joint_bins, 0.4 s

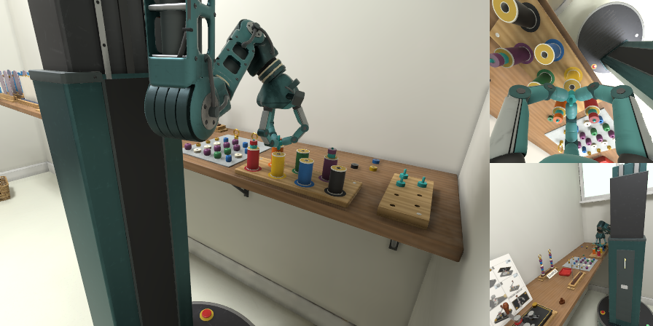R joints -100 -11 133 -45 -106 -118, 122 240 91, 6 3 -100, -94 -34 -7, 12, tips 0 -14 136, 13 7 136, -12 7 136. Torso joints 715. Base. Camera 373 -322 278, -49 80 -36, 85 53 3

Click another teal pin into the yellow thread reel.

130 125 124 130 134 133 0 128 128 128 128 128 128 128 128 128 128 128 128 128
